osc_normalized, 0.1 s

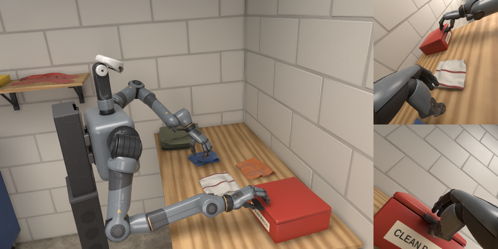R 516 -427 108, 75 -16 -64, 63 -14 77, 31, tips 17 23 124, 26 70 125, 6 70 125, -15 70 121. L 487 31 125, -1 0 -100, -54 84 0, 44, tips 17 -17 124, 26 -77 124, 6 -77 125, -15 -77 121. Base. Camera -120 -1192 844, 38 85 -37, 90 -43 -6

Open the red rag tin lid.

[0.000, 0.000, 0.010, -0.002, 0.010, 0.000, 0.38, 0.000, 0.000, 0.000, 0.000, 0.000, 0.000, 0.000, 0.000, 0.000, 0.000, 0.000, 0.000, 0.000, 0.000, 0.000, 0.000, 0.000, 0.000, 0.08, 0.000, 0.000, 0.000, 0.000, 0.000, 0.000, 0.000, 0.000, 0.000, 0.000, 0.000, 0.000, 0.000, 0.000, 0.000]
